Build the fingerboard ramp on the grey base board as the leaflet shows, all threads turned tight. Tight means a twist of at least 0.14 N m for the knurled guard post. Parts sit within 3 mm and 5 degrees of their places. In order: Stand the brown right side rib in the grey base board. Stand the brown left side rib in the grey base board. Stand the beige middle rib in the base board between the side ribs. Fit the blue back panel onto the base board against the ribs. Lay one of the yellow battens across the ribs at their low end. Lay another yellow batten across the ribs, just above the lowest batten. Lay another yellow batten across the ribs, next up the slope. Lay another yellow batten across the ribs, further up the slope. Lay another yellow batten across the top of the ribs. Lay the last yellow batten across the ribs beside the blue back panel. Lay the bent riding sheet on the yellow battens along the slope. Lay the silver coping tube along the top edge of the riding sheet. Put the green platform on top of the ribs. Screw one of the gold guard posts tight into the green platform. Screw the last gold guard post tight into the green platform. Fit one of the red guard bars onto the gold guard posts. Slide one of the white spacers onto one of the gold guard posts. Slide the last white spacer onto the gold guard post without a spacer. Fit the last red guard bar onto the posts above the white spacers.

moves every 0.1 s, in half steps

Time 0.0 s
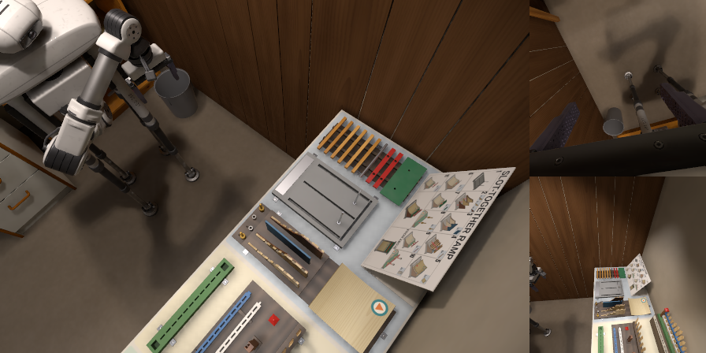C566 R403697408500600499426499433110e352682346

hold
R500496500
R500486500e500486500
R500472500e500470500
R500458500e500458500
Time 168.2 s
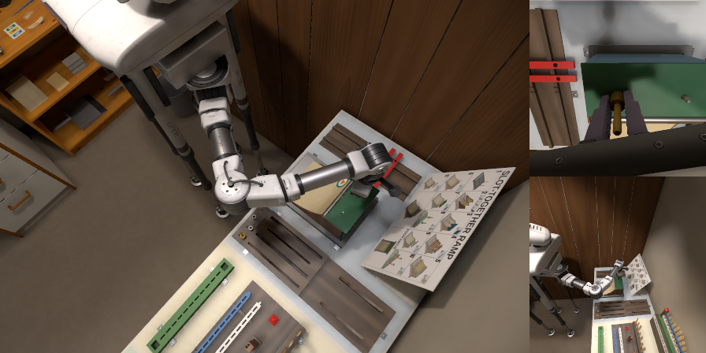C566 R552750340500600500444500417018e463693320

R500500498500616500500
R500500498500616500500
R500500498500616500500
R499500498500616500500
R499500498500616500500
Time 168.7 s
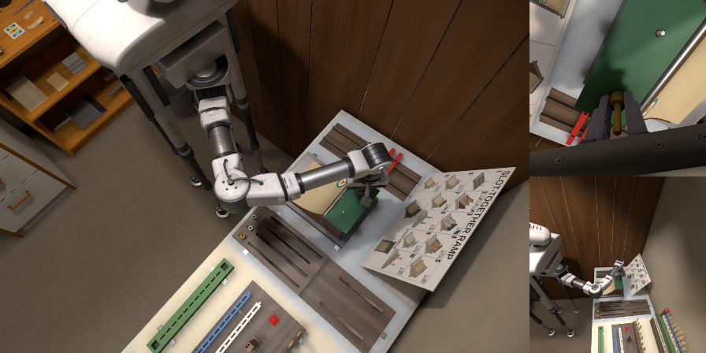C566 R552750340500600499400500507018e463691321

R499500498500616500500
R499500498502616500500
R499500498502614500500
R499500498500614502500
R499500498500616502500e500488502
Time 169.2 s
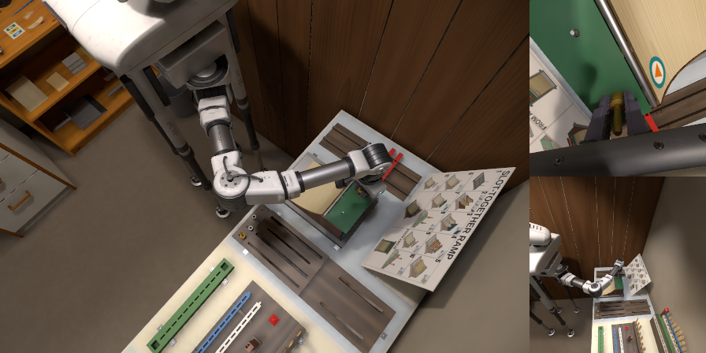C566 R552750340500600500455500589018e463688321

R499500498500616502500
R498500500500616500500
R498500500500616500500
R498500500500614500500
R498500500501614502500
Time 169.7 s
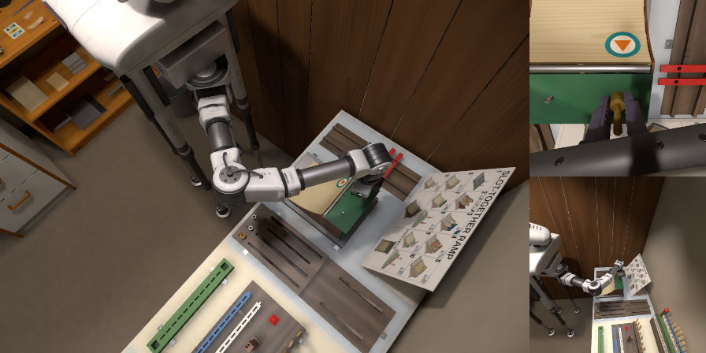C566 R552750340500600499556501583018e463684322

R498500500501614502500
R498500500500614500500
R498500500500614500500e499484504
R500498502500614500500
R500498502500614500500
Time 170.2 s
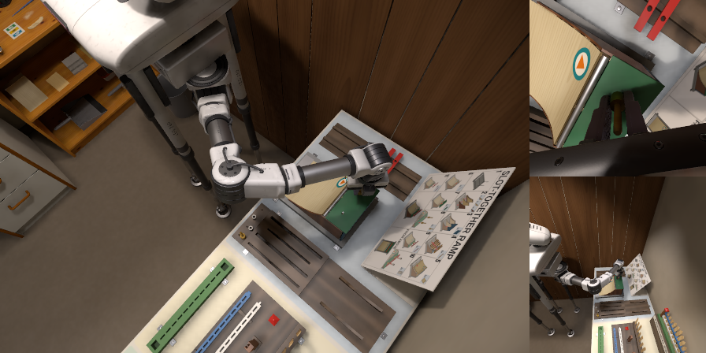C566 R552750340500600499600500494018e464679323

R500498502500614500500
R500498502502614500500
R500498500502614500500
R500498500500590500500
R502498500500546500500
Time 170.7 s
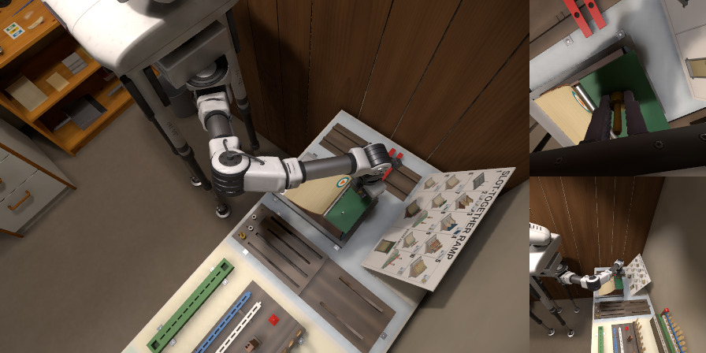C566 R552750340500600500550500413018e464672325

hold
hold
R502498500500498500510
R502498500500498500507
hold
hold
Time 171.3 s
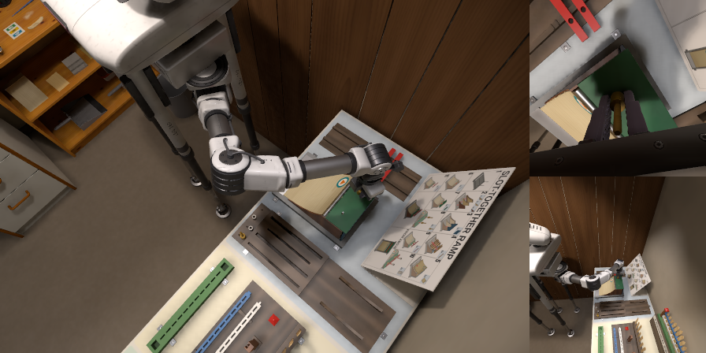C566 R552750340500600500545500411026e464672326

hold
hold
R498500500500492500500
R498500500500454500500e498518493
R500500500500412500500
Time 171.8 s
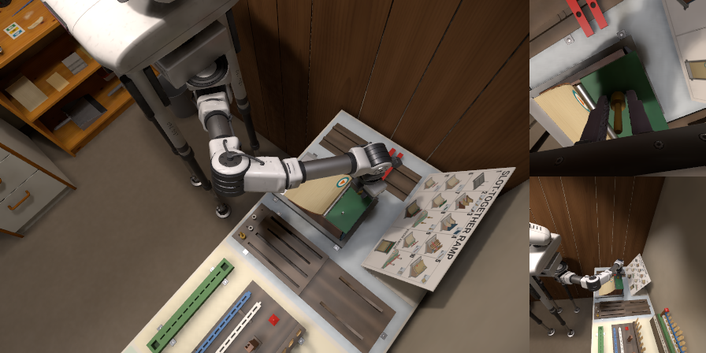C566 R552750340500600500564500423025e464673325

R500502500500390500500
R500500500500386500500
R500500500500386500500
R500500498500386500500
R499502498498386500500
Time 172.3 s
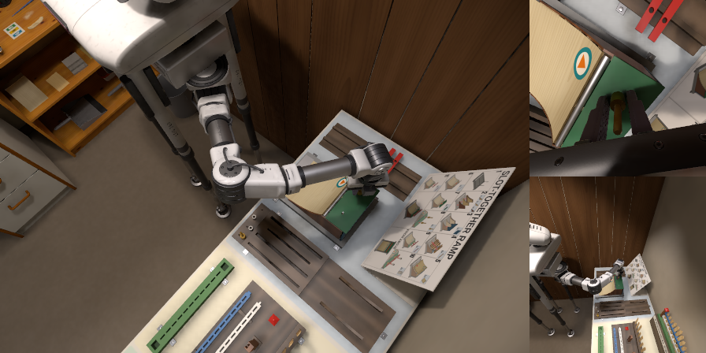C566 R552750340499600500599501517025e464680323

R500500500498386500500
R500500500500386500500
R500500500500386500500
R500500500500386500500
R500500500500386500500
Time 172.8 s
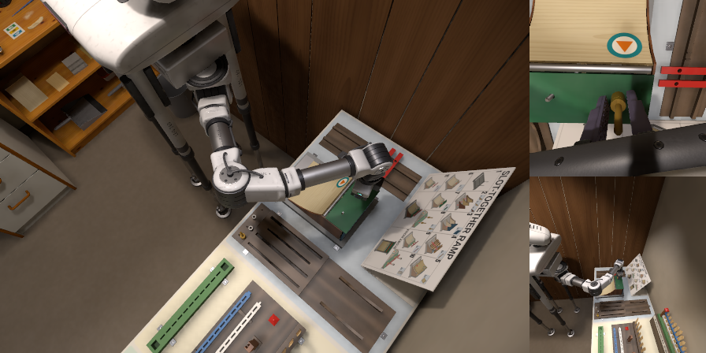C566 R552750340499600499535501594025e464684322

R500500500500386500500
R500500500500386500500
R500500500500386500500
R500500500500386500500
R500500500500386500500
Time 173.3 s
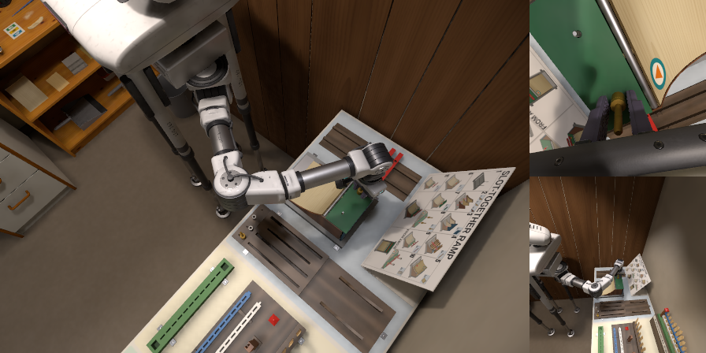C566 R552750340499600499437500577025e464688321

R500500500500386500500
R498500500500386500500
R498500500500386500500
R500500500500386500500
R502500500500386500500
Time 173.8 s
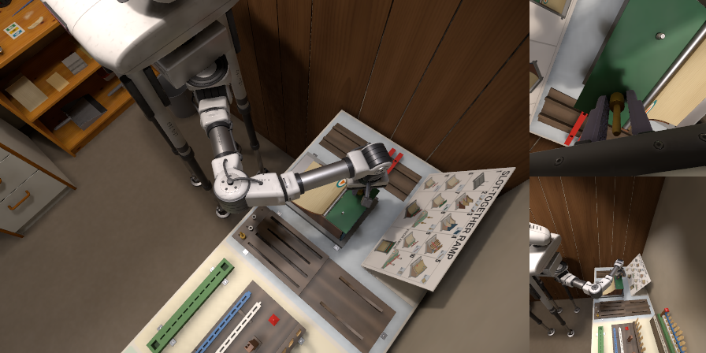C566 R552750340500600499401500484025e463691321

R500500500500386500500
R500500500500386500500
R500500500500386500500
R500500500500386500500
R500502500500386500500
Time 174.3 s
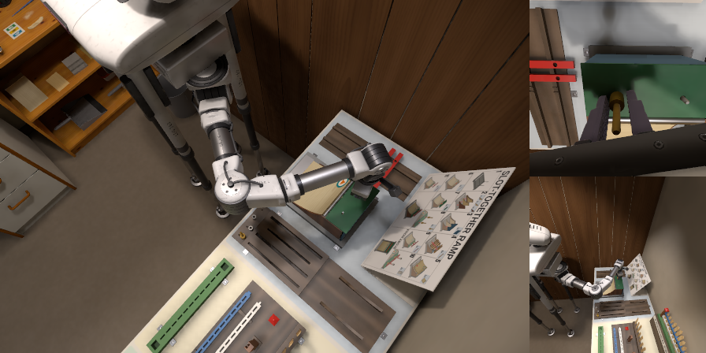C566 R552750340500600500464500407025e463694320

R500500500500394500500
R500500500500432500500
R500500500500474500500
hold
R500500500500500500487
hold
